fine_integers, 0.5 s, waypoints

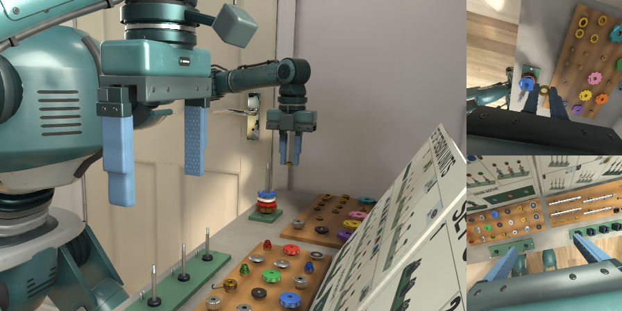R 379 -174 235, 0 0 -100, 0 -100 0, 110. L 335 427 139, 0 0 -100, 100 0 0, 20. Base. Camera 589 -485 326, -40 90 -19, 91 41 2
37854,-17364,23491,-31408,4,6,11000,33509,42725,13935,-22149,-22232,-45,2026,0,0,0

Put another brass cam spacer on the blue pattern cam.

37864,-17361,23491,-31404,1,-5,11000,29145,39430,15119,-22245,-22127,171,866,-52,-1,0
